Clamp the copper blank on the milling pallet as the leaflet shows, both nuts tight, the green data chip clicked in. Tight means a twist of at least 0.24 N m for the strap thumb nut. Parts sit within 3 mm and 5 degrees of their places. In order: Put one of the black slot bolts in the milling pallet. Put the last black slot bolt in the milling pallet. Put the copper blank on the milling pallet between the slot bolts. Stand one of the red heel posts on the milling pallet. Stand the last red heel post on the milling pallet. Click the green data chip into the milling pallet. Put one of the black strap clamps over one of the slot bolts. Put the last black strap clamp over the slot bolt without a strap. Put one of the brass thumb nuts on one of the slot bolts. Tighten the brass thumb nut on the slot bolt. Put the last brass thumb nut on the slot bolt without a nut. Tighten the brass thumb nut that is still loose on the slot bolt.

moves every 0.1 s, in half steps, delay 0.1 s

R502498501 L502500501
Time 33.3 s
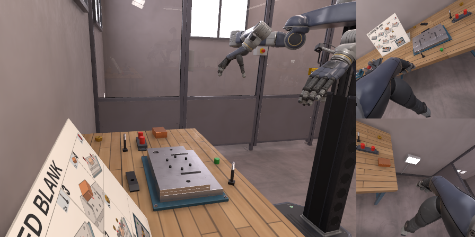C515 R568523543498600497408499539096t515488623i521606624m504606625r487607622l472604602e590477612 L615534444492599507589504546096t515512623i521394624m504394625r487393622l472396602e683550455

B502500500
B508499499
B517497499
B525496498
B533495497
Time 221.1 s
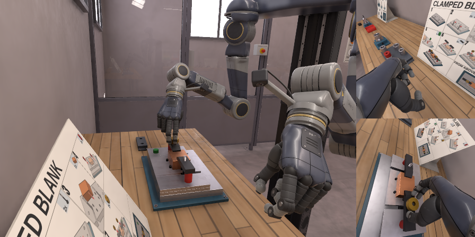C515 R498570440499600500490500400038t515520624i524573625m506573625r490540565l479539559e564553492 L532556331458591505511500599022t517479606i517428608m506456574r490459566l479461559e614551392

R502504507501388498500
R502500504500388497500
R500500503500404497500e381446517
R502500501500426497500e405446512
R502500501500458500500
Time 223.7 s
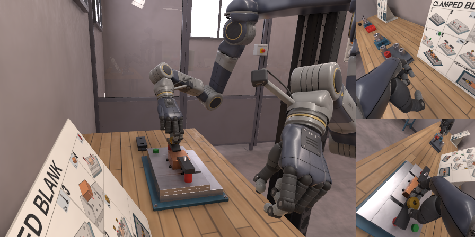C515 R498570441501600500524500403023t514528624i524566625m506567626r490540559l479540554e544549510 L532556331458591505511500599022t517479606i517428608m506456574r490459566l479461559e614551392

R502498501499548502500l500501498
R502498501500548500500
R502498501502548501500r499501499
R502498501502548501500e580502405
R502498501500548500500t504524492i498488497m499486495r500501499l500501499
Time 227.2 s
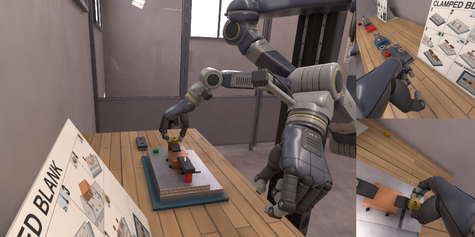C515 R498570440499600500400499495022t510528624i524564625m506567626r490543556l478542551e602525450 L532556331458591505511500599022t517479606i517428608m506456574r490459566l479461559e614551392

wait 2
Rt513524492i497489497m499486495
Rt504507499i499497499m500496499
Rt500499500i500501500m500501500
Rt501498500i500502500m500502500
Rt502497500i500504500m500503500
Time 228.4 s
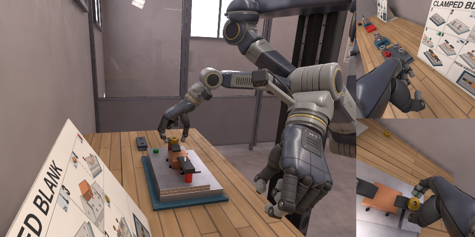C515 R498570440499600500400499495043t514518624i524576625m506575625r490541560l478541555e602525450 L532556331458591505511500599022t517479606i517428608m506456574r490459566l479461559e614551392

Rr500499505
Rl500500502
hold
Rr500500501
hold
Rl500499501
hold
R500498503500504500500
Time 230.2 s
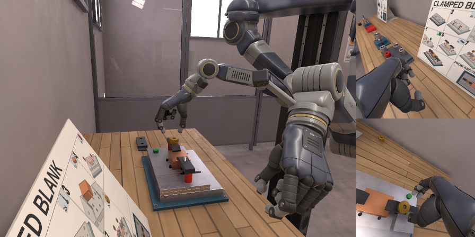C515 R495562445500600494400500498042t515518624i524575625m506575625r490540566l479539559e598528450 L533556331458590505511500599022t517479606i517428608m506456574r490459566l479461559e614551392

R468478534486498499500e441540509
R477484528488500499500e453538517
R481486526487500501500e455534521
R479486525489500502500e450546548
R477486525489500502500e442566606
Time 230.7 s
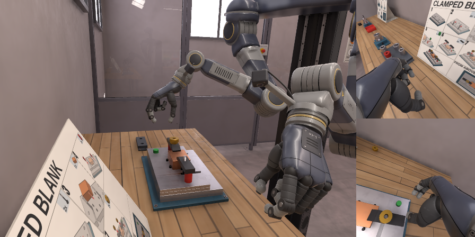C515 R486556453500598480400500497042t515518624i524575625m506575625r490540566l479539559e579542456 L533556331458590505511500599022t517479606i517428608m506456574r490459566l479461559e614551392

R473488530487498501500e434570655
R472492534487498498500e432550661
R474494535487500498500e441526638
R474494533486500499500e455510608
R471492533486498499500e465500581
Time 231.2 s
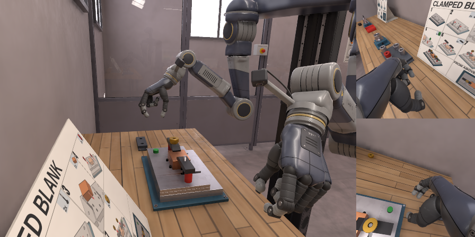C515 R479554460501595470400500496042t515518624i524575625m506575625r490540566l479539559e566553488 L532556331458591505511500599022t517479606i517428608m506456574r490459566l479461559e614551392

R456498547478498499500e467494565
R436502567471498499500e464492556
R429508577468500499500e462492542
R432512572468500499500e463492527
R446514560474500501500e468494516
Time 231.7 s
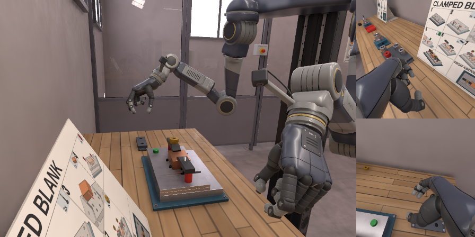C515 R464554475504586448400501495042t515518624i524575625m506575625r490540566l479539559e555551506 L532556331458591505511500599022t517479606i517428608m506456574r490459566l479461559e614551392

R462512542482500501500e476496509
R481506523489500502500e485498504
hold
R502500501
hold
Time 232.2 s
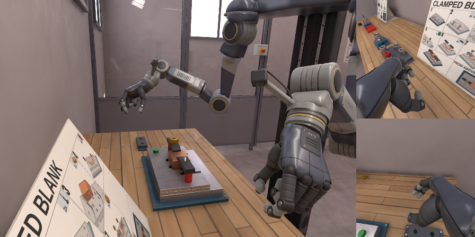C515 R456556483504579438400500494042t515518624i524575625m506575625r490540566l479539559e550550508 L532556331458591505511500599022t517479606i517428608m506456574r490459566l479461559e614551392

hold
B500500496
B500500487
B500499477
B500499467
B500499457
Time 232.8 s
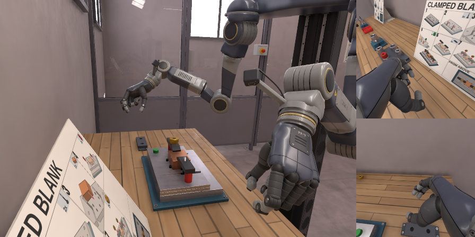C515 R457556488501579438400500498042t515518624i524575625m506575625r490540566l479539559e551550511 L528556334458590506515500599022t517479606i517428608m506456574r490459566l479461559e611551392

B500499448
B500499440
B500499434
B500498429
B500498425
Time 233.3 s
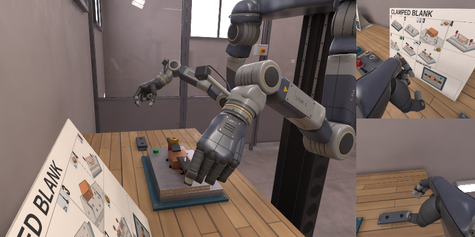C515 R465556519489579439402500518042t515518624i524575625m506575625r490540566l479539559e562550521 L503556354460591515535500594022t517479606i517428608m506456574r490459566l479461559e597551393

B500498422
B500498421
R504498498 B500498422
B500499424
B500499427
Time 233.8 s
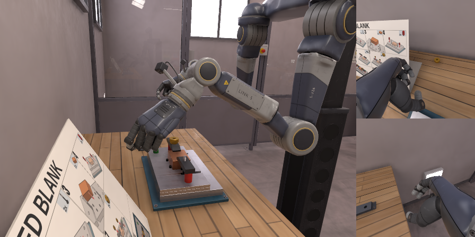C515 R491556563470579446413500549042t515518624i524575625m506575625r490540566l479539559e585550534 L473556394467591527563500578022t517479606i517428608m506456574r490459566l479461559e573551402

B500498432
B501498438
B501499446
B500499454
B500499463
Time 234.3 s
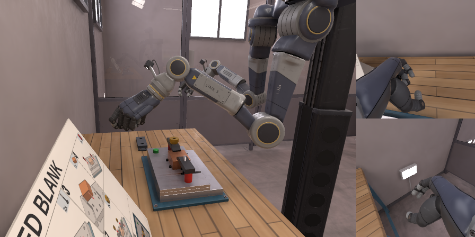C515 R517557588458579455427500568042t515518624i524575625m506575625r490540566l479539559e602550538 L460556428474591534579500561022t517479606i517428608m506456574r490459566l479461559e560551412

B500499472
B500500483
B500500493
hold
hold
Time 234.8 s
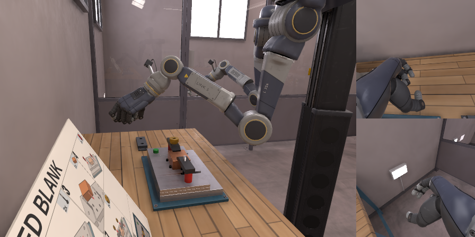C515 R527556595455579458432500573042t515518624i524575625m506575625r490540566l479539559e606551538 L458556440477591535584500555022t517479606i517428608m506456574r490459566l479461559e557551415

hold
hold
R503500500 L503500500
R501508498e500510500 L501510498e498510499
R501524498e500526500 L501526498e497526500
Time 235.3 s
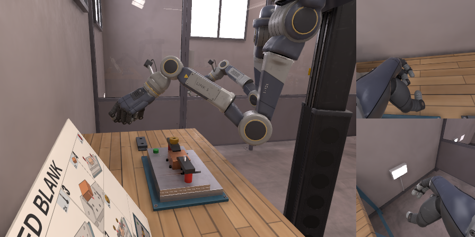C515 R526557594455579458432500573042t515518624i524575625m506575625r490540566l479539559e606551538 L458556439477591536584500555022t517479606i517428608m506456574r490459566l479461559e557551415

R501538498e500538500 L501540498e500538500
R501544498e500542497 L501544498e502542501
R501540498e500542500 L501540498e500540500
R501528498e501536506 L503528500e496536499
R501512498 Le496520499
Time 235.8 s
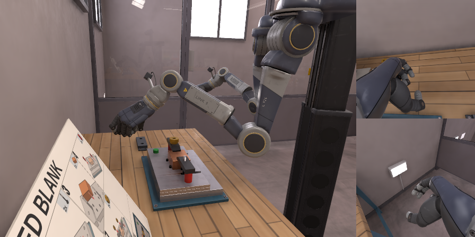C515 R526568594455579458432500573042t515518624i524575625m506575625r490540566l479539559e606560538 L458567439477591536584500555022t517479606i517428608m506456574r490459566l479461559e557560415

L501500498
hold
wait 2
Lt500500501i500499502m500500501
Lt501505508i500492510m499499512
Lt502516516i501480516m499487534
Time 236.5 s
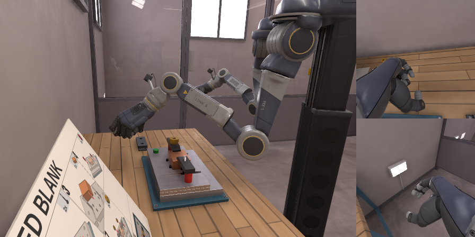C515 R526568594455579458432500573042t515518624i524575625m506575625r490540566l479539559e606562539 L458568439477591536584500555022t517479607i516428608m506456574r490459566l479461559e557563415

Lt500527515i505472513m499457547
Lt498526509i507477506m501443537
Lt498517502i503491501m501458516
Lt498507499i503496499m501476501
Lt499503499m501489499
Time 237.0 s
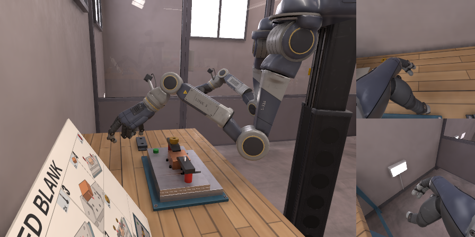C515 R526568594455579458432500573042t515518624i524575625m506575625r490540566l479539559e606562538 L458568439477591536584500555094t516509624i522396625m506404626r490459566l479461559e557563415

hold
Li501499500m500497500
L499498492498500499500t499488501i500512501m500510500
L492492477497500498500t500483501i500517501m500512500
L480486460495502496500t500485501i500514501m500512500
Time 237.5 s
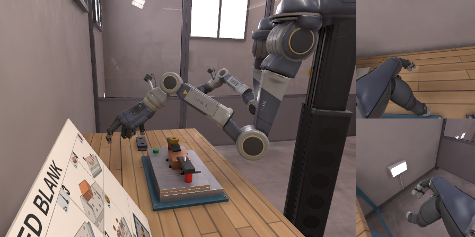C515 R526568594455579458432500573042t515518624i524575625m506575625r490540566l479539559e606562538 L457568438478591535584500555090t515505624i524402625m506399625r490459566l479461559e555562415

L471482444492502494500t500487500i500512500m500512500
L464484431489502495500t500486500i500513500m500512500
L458486422488504493500t500493500i500511500m500512500
R504498498 L457490416486504492500t500495500i500505500m500511500
L456494415486502492500t500497500i500503500m500505500
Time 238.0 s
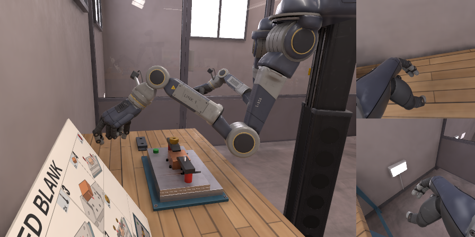C515 R526568594455579458432500573042t515518624i524575625m506575625r490540566l479539559e606562538 L449564423483595528585500553052t515486624i524421625m506417625r490459566l479461559e546559412

L456500415486502492500m500504500
L456504415486502492500i500502500
L457512416486504492500t500489498i500507499m500507498r500500498l500500498
L458522419485504494500t500497500i500502500m500501500r500501500l500500501
L459530420485502494500t500501500i500498500l500500501
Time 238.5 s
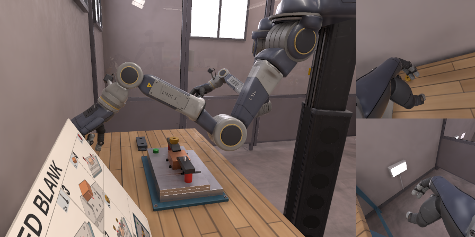C515 R526568594455579458432500573042t515518624i524575625m506575625r490540566l479539559e606562538 L437566399492598515587499550041t515481624i524426625m506425625r490459566l479461559e534551405

L460538423485502494500t500505501m500497501r500500501l500500501
L462540430486502495500
L468540439488502496500
L476536452490502497500
L486534472494502498500
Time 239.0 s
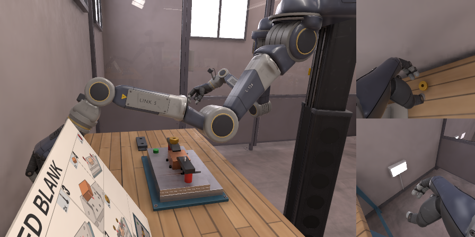C515 R526568594455579458432500573042t515518624i524575625m506575625r490540566l479539559e606562538 L426576379499600503588499548043t515482624i524424625m506424625r490460566l479461560e525543399

L495526489496500499500
L500514497
hold
hold
hold
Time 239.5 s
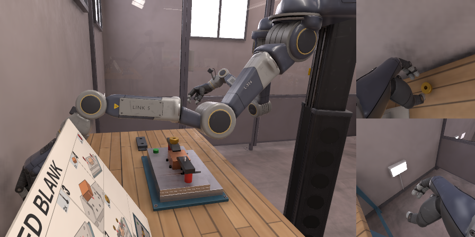C515 R526568594455579458432500573042t515518624i524575625m506575625r490540566l479539559e606562538 L424582375500600500588500547043t515482624i524424625m506424625r490460566l479461560e524541398

hold
hold
L502498501
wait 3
L503514500
L503532500
L503542502
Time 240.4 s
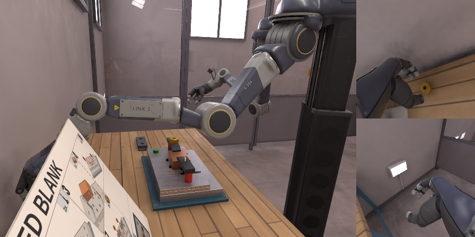C515 R526568594455579458432500573042t515518624i524575625m506575625r490540566l479539559e606562538 L424584375500600500588500547043t515482624i524424625m506424625r490460566l479461560e524541399

L502542501
L503536500
L503524500
L503512500
hold
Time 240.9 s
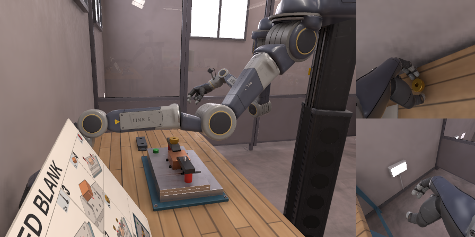C515 R526568594455579458432500573042t515518624i524575625m506575625r490540566l479539559e606562538 L424593375500600500588500547043t515482624i524424625m506424625r490460566l479461560e525542399

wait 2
Lt500494500i500505500m500505500
hold
Lt500494500m500505500
Lt500495500i500505500m500505500
Lt500496500m500505500
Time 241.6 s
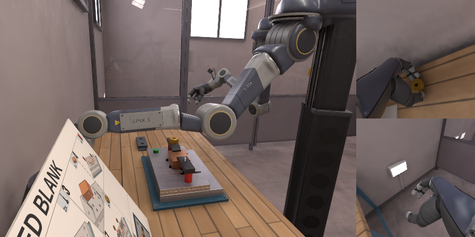C515 R526568594455579458432500573042t515518624i524575625m506575625r490540566l479539559e606562538 L424594375500600500588500547033t515477624i524428625m506429625r490460566l479461560e525542399

Lt500501500i500504500m500505500
Li500505500m499500500
Lm500499500
Lt500499500i499500500m500501500
Lt500492498i500501499m500504499r500500499l500500499
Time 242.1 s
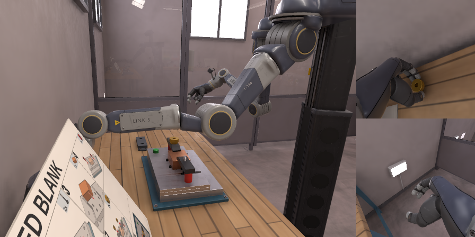C515 R526568594455579458432500573042t515518624i524575625m506575625r490540566l479539559e606562538 L423593375500600500588500547029t515477625i524434626m506432625r490460566l479461560e525542399

Lt501489498i500502499m500505499r500500497l501500497
Lt500492499m500503499
Lt500493499i499504500m500504499r500500497l501500497
L504490501t501491498i499505499m500505498r500500497l500500497
L510472503502498501500t501490498e508506493
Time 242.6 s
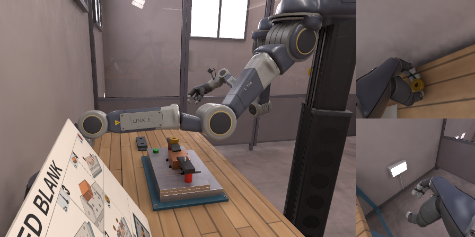C515 R526568594455579458432500573042t515518624i524575625m506575625r490540566l479539559e606562538 L424593375500600500588500547026t515475624i524433625m506433625r491460563l479461557e525542399

L524456508502492501500t501489497i499506498m500507498r500500497l500499498
L544446518500486500500r500500497l501499498
L561440525500482500500t501488497i499506498l500499498
L569434528500480500500t501486497i499507499m500507498r499499498l500499498
L571432528500478497500t501485496i499507498m500507497
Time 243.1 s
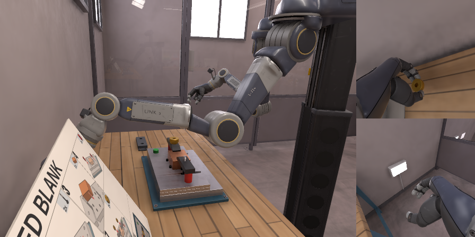C515 R526568594455579458432500573042t515518624i524575625m506575625r490540566l479539559e606563538 L432582379499600500583501555026t515475624i523434625m506434625r491460559l479460553e531548400

L573432529500476497500r500499498l500499499
L578438530501476498500r500499499l500499499
L581444532501476498500
L585452533501476498500
L590462536500476497500r500499499
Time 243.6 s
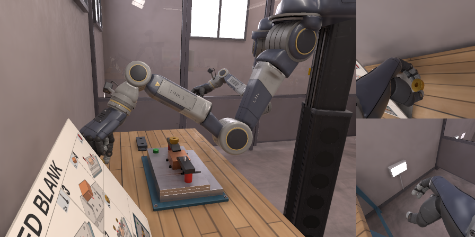C515 R526568594455579458432500573042t515518624i524575625m506575625r490540566l479539559e606563538 L452565387499600500569501572025t516474624i523434625m507435625r490459557l478458551e539554405

L593472536500476497500
L594482537501476498500
L591492535501478498500
L579498531500482497500
L570502529500484497500e533512522
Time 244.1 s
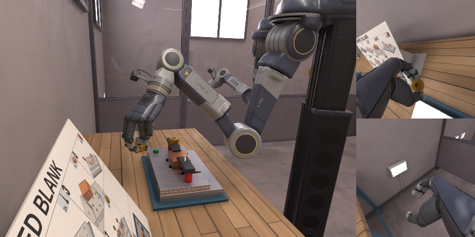C515 R526568594455579458432500573042t515518624i524575625m506575625r490540566l479539559e606563538 L477558396499600500552501586025t516474624i523434625m507435625r490458556l478458551e548560410

L563504526501484498500e536512546
L556504521501486498500e537512562
L553506519500488497500e538508560
L551508518500488497500e541506552
L550512517500488500500e545504540
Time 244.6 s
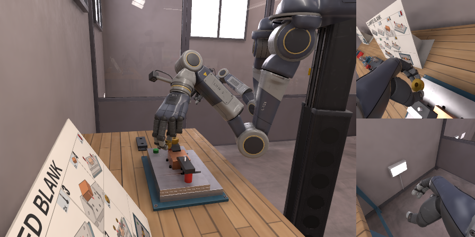C515 R526568594455579458432500573042t515518624i524575625m506575625r490540566l479539559e606562538 L493560403500600500539500592025t516474624i523434625m507435625r490458556l478458551e559563422

L547516517500488500500e546504529
R501498498 L544518515501490498500e543502519
L532520511500492497500e536504502
L518522506e525504489
L507514500500498500500
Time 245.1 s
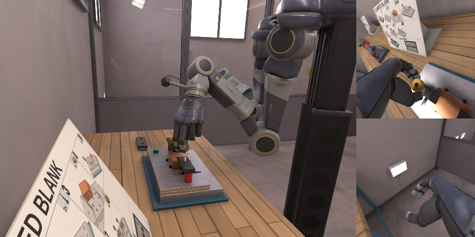C515 R527568594455579458432500573042t515518624i524575625m506575625r490540566l479539559e606562538 L505564408500600500530500595025t516474624i523434625m507435625r490458556l478458551e571564428

hold
hold
hold
L504504498501500498500
L504510498
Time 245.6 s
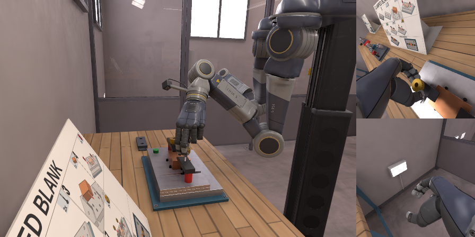C515 R526568594455579458432500573042t515518624i524575625m506575625r490540566l479539559e606562538 L506566408501600500529500596025t516474624i523434625m507435625r490458556l478458551e573565426

L502512497
L501510498
L501508498
L501508498
Lt500485496r499499500
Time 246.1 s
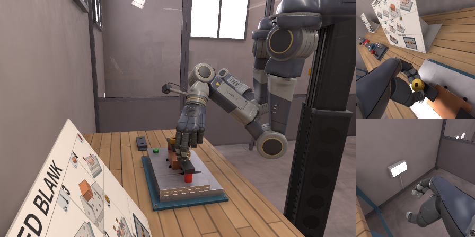C515 R526568594455579458432500573042t515518624i524575625m506575625r490540566l479539559e606562538 L506569408501600500529500596025t516474624i523434625m507434625r490458556l478458551e575565424

L503502500
hold
hold
L501500498500530500500
L501500498500562500500
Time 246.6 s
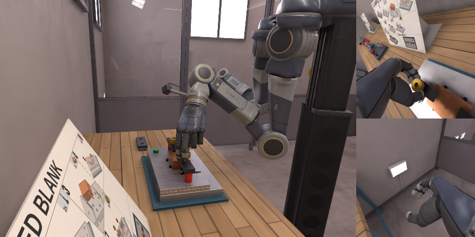C515 R526568594455579458432500573042t515518624i524575625m506575625r490540566l479539559e606562538 L506569408501600500537500593025t515474624i523434625m507434625r489457556l478458551e577565421

L501502498502588501500
L501502498503604500500
L503502500501610498500e574476420
L503502500500610500500
L503502500502608501500
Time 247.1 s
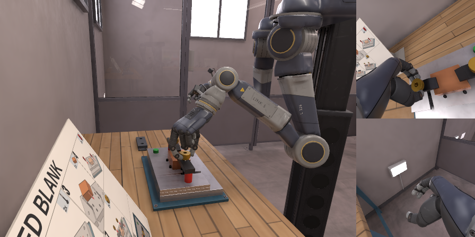C515 R527568594455579458432500573042t515518624i524575625m506575625r490540566l479539559e606562538 L506569408502600499594499534025t515474624i523434625m507435625r489457556l478458551e591562404

L503502500502602501500e501502498
L501500498502590501500
L503502500502576501500e462510502
L502502501503564500500e475492449
L503502500501562498500
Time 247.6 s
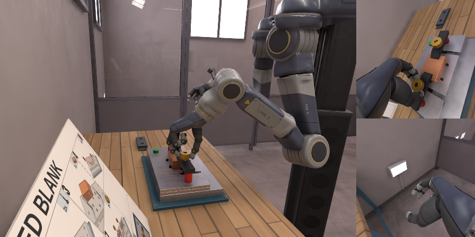C515 R526568594455579458432500573042t515518624i524575625m506575625r490540566l479539559e606562539 L506569408500600499585499448025t515474624i523434625m506435625r489457556l478458551e589562398

L502502497500580500500
L502502497500600500500
L501502498501610498500e430440386
L501502498501614498500
L501500498500600500500e420432424
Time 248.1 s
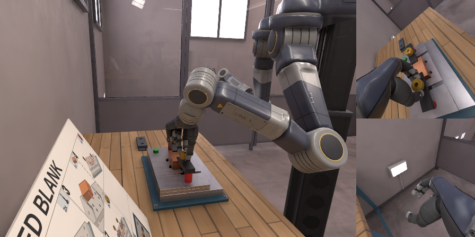C515 R526568594455579458432500573042t515518624i524575625m506575625r490540566l479539559e606562538 L506569408500600499520499402025t515474624i523434625m506435625r489457556l478458551e579551374

L501500498500578500500e434424431
L503500500500546500500e459444455
L503500500502518501500
hold
hold
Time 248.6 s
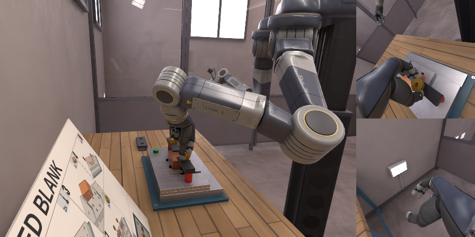C515 R526568594455579458432500573042t515518624i524575625m506575625r490540566l479539559e606563538 L506569408499600500470500404025t516474624i523434625m506435625r489457556l478458551e564537359

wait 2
Lt499491498i500504499m500504499
L503500500498498499500t500499500i500501500m500501500
L503500500498496499500t500501500i500499500m500499500
L503500500500490500500t500502500i500497500m500497500
L503500500500470500500t500503500i500496500m500496500
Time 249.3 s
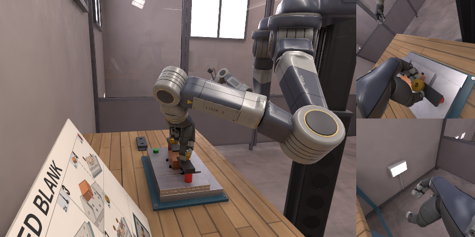C515 R526568594455579458432500573042t515518624i524575625m506575625r490540566l479539559e606562539 L506569408499600499473499404028t515476624i524433625m506434625r489457556l478458551e564537359

L503500500500446500500t500504500i500496500m500496500
L503498500500422500500t500503500m500496500r500500501l500500501
L503498500500406500500t500501500i500498500m500497500r500502503l501502503
L502498501502400501500i500498500m500498500r501503504l501502505e584552564
L500498500502398501500r500502507l500501503
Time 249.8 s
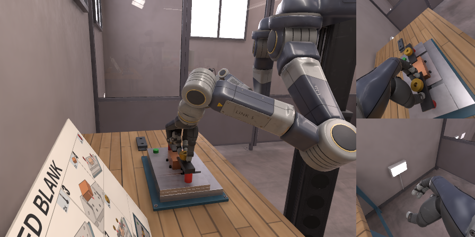C515 R526568594455579458432500573042t515518624i524575625m506575625r490540566l479539559e606562539 L506570408500600499538499408037t515480624i524428625m507428625r490458558l478459553e580544365

L500498500500396500500m500499500l500500502
L502498501498396499500r500500504l500500502
L503498500500398500500r500500502
L501496498500398500500r500500502l500500502
L501498498498396499500l500500502
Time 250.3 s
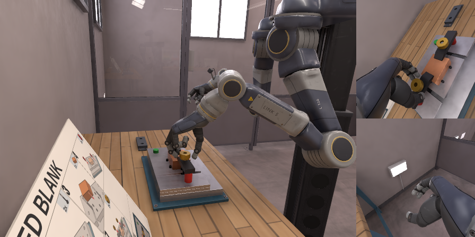C515 R526568594455579458432500573042t515518624i524575625m506575625r490540566l479539559e606562539 L506569408500600501599500489038t515480624i524427625m507427625r490460565l478460557e597558392

L501500498498396499500e475520541
L501500496498398499500
L502500497498398499500
L503502500498396499500l501501501
L503502500498398499500
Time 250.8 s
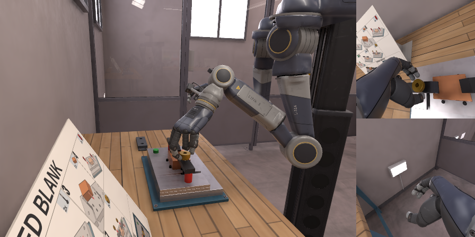C515 R526568594455579458432500573042t515518624i524575625m506575625r490540566l479539559e606562538 L506569408499600501571500570038t515480624i524427625m507427625r490460566l478460559e588563405

L504504501500414497500
L504504501498434496500
L506504499498464496500
L504502498500488497500
hold
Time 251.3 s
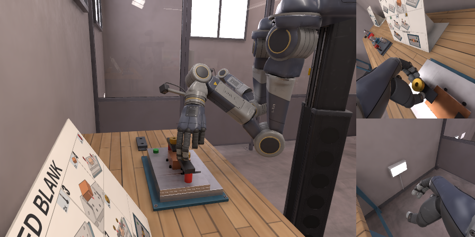C515 R526568594455579458432500573042t515518624i524575625m506575625r490540566l479539559e606562538 L506569408500600500519500598038t515479624i524427625m507427625r490460566l479461560e574564427

hold
hold
hold
L501502498
hold
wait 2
